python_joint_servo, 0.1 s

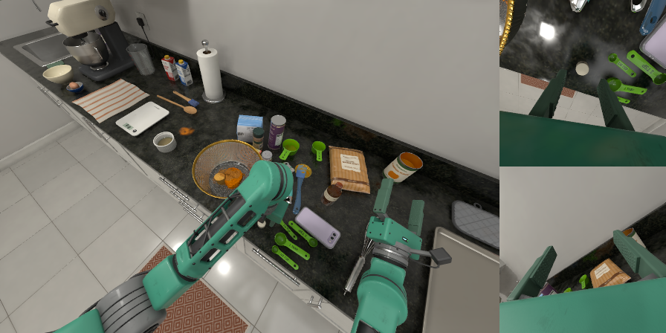R joints -6 -10 25 91 67 -3 143, 649 -157 223, 96 14 24, 24 -86 -45, 104. L joints -15 -18 68 64 116 153 138, 442 120 62, 0 0 -100, 13 -99 0, 55. Torso joints 419. Base. Head 35 55. Camera 258 42 641, 46 33 -82, 58 -81 0
right.servo_j([-0.105, -0.182, 0.428, 1.586, 1.167, -0.054, 2.489])
right.gripper.move(0.104)
left.servo_j([-0.255, -0.309, 1.187, 1.120, 2.023, 2.665, 2.405])
left.gripper.move(0.055)
torso.move(0.419)
base.move(0.000, 0.000, 0.000)
head.move(0.620, 0.965)

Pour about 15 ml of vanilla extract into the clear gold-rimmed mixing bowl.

right.servo_j([-0.056, -0.117, 0.308, 1.651, 1.259, -0.419, 2.427])
left.servo_j([-0.256, -0.310, 1.188, 1.119, 2.022, 2.666, 2.405])
